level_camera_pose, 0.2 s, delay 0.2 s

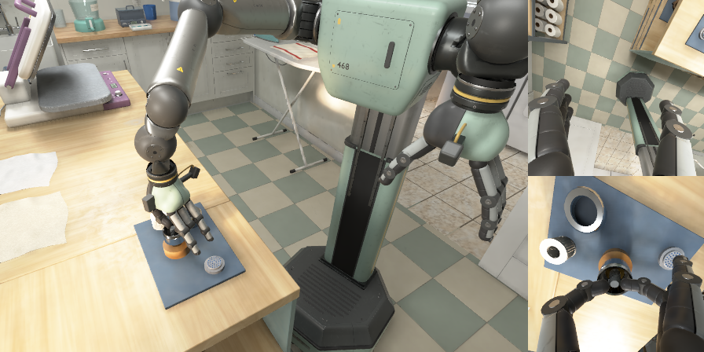R -202 542 532, 0 100 1, 86 1 -50, 14, tips 0 -18 129, 23 86 142, 0 14 130, -23 86 142. L 256 296 361, 0 100 0, -74 0 67, 126, tips 0 76 145, 23 -74 147, 0 -74 147, -23 -74 147. Base. Camera 619, 1 59 81, 100 -1 0
R450635383500600501586501450014t500500500i500500500m500500500r500500500 L564574340500600500426500567126t500500500i500500500m500500500r500500500 B500500500

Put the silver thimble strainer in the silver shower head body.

R450635383500600501587500450029t500495500i500515489m500509500r500515489
